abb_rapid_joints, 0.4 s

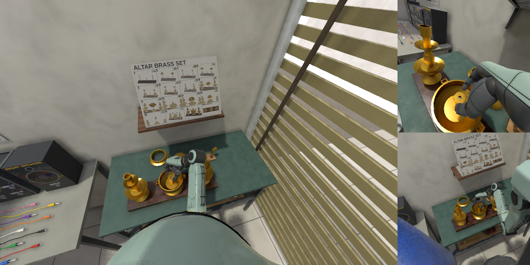R joints 13 6 106 40 -96 -28, 526 64 158, -21 31 -93, 84 55 -1, 25, tips 17 24 148, 20 84 150, 8 52 89, -14 48 80. Torso joints 756. Base. Head -12 46. Camera 109 -16 936, 67 -15 -72, -21 -98 0
MoveAbsJ [12.6,6.2,106.2,39.8,-95.8,-28.1], vmax, fine, tool0;
g_MoveTo 25.3;
Set_thumb [17.2,23.6,148.5];
Set_index [20.0,83.9,149.9];
Set_middle [8.3,52.2,89.3];
Set_ring [-13.6,48.5,79.8];
Set_torso [755.5];
Set_base [0.0,0.0,0.0];
Set_head [-12.3,46.4];

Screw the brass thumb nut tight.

MoveAbsJ [9.5,3.8,109.0,39.1,-93.9,-25.6], vmax, fine, tool0;
g_MoveTo 18.9;
Set_thumb [21.0,30.6,148.9];
Set_index [19.9,83.6,149.6];
Set_middle [8.2,51.7,88.8];
Set_ring [-13.6,48.5,79.9];
